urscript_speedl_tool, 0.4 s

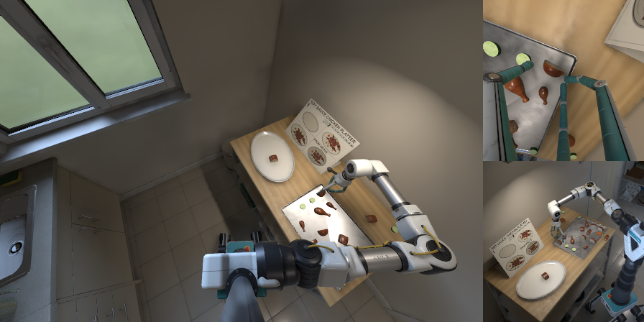R 528 975 343, 0 100 0, 94 0 35, 50, tips 0 -76 200, 8 4 200, -7 4 199. Base. Camera 1036, -1 87 49, 100 1 0

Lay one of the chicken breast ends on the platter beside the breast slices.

speedl(in_tool([0.003, 0.002, 0.056, 0.00, 0.00, -0.04]), a=5)
rq_move(183)
set_thumb([0.000, 0.000, 0.000])
set_index([0.000, 0.000, 0.000])
set_middle([0.000, 0.000, 0.000])
set_base([0.000, 0.000, 0.000])
